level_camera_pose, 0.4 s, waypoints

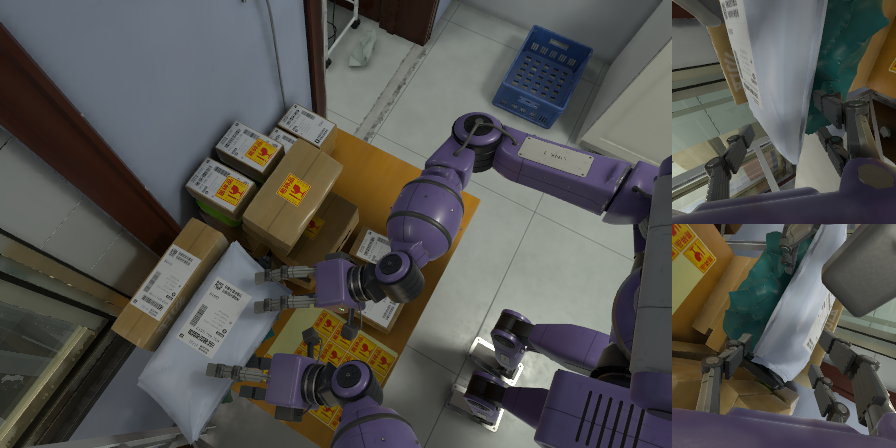R -111 878 191, -87 49 -3, -48 -87 -2, 90. L -186 878 51, -88 46 12, 46 89 -6, 90. Camera 1172, 0 93 36, 100 0 0
R472720298413549497452413498090 L453720263412546512546589494090

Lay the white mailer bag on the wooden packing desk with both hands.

R464724297412548497452412498050 L446724264412547512546588493050
